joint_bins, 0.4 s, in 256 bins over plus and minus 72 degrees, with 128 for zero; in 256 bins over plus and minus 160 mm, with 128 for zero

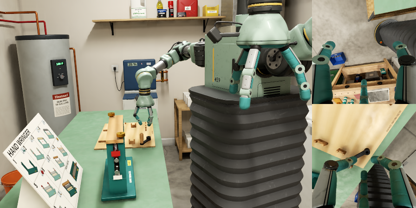R joints 83 106 -111 121 -125 77 16, 212 -527 109, 0 1 -100, -93 36 0, 40, tips 0 -28 146, 24 14 147, -24 14 147. L joints 4 125 6 118 -84 99 -94, 316 411 427, 0 0 -100, 0 -100 0, 142, tips 0 82 147, 71 -41 147, -71 -41 147. Torso joints 504. Base. Camera 712 841 539, -37 -90 -22, -92 39 -3

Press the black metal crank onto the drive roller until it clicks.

126 126 123 127 127 121 132 71 128 128 128 128 128 128 128 128 128 128 128 128 128 128 128 128 255 128 128 128 128 128 128 128 128 128 128 128 128 128
